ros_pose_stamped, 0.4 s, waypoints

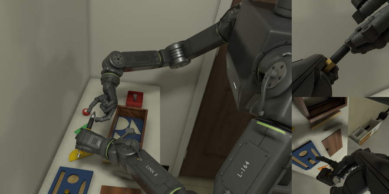R 516 33 990, 56 77 -31, -81 41 -43, 25, tips 12 20 104, 20 58 105, 5 58 105, -9 34 55, -18 33 50. L 546 73 914, 53 -49 -69, -82 -10 -57, 17, tips -11 -5 100, 17 -35 53, 4 -35 54, -8 -32 46, -18 -31 47. Base. Camera 338 636 1516, 3 -82 -57, -99 -12 12
right_pose: {position: {x: 0.5159, y: 0.0326, z: 0.9900}, orientation: {x: -0.526, y: 0.616, z: 0.139, w: 0.571}}
right_gripper: {position: 0.0254}
right_thumb: {thumb_x: 0.0120, thumb_y: 0.0201, thumb_z: 0.1044}
right_index: {index_x: 0.0203, index_y: 0.0578, index_z: 0.1052}
right_middle: {middle_x: 0.0050, middle_y: 0.0583, middle_z: 0.1050}
right_ring: {ring_x: -0.0086, ring_y: 0.0343, ring_z: 0.0552}
right_little: {little_x: -0.0177, little_y: 0.0331, little_z: 0.0498}
left_pose: {position: {x: 0.5457, y: 0.0730, z: 0.9138}, orientation: {x: -0.627, y: 0.672, z: -0.393, w: 0.031}}
left_gripper: {position: 0.0172}
left_thumb: {thumb_x: -0.0113, thumb_y: -0.0054, thumb_z: 0.0998}
left_index: {index_x: 0.0170, index_y: -0.0353, index_z: 0.0531}
left_middle: {middle_x: 0.0043, middle_y: -0.0351, middle_z: 0.0545}
left_ring: {ring_x: -0.0085, ring_y: -0.0320, ring_z: 0.0458}
left_little: {little_x: -0.0184, little_y: -0.0314, little_z: 0.0467}
base: {forward: 0.0000, left: 0.0000, turn_left: 0.000}

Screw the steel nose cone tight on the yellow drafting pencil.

right_pose: {position: {x: 0.5160, y: 0.0322, z: 0.9906}, orientation: {x: -0.525, y: 0.617, z: 0.137, w: 0.570}}
right_gripper: {position: 0.0159}
right_thumb: {thumb_x: 0.0130, thumb_y: 0.0251, thumb_z: 0.1045}
right_index: {index_x: 0.0203, index_y: 0.0528, index_z: 0.1052}
right_middle: {middle_x: 0.0050, middle_y: 0.0543, middle_z: 0.1050}
right_ring: {ring_x: -0.0087, ring_y: 0.0344, ring_z: 0.0547}
right_little: {little_x: -0.0178, little_y: 0.0331, little_z: 0.0497}
left_pose: {position: {x: 0.5457, y: 0.0730, z: 0.9137}, orientation: {x: -0.627, y: 0.672, z: -0.393, w: 0.031}}
left_gripper: {position: 0.0180}
left_thumb: {thumb_x: -0.0115, thumb_y: -0.0046, thumb_z: 0.0998}
left_index: {index_x: 0.0168, index_y: -0.0364, index_z: 0.0525}
left_middle: {middle_x: 0.0043, middle_y: -0.0357, middle_z: 0.0538}
left_ring: {ring_x: -0.0087, ring_y: -0.0331, ring_z: 0.0466}
left_little: {little_x: -0.0185, little_y: -0.0343, little_z: 0.0441}
base: {forward: 0.0001, left: 0.0001, turn_left: 0.000}
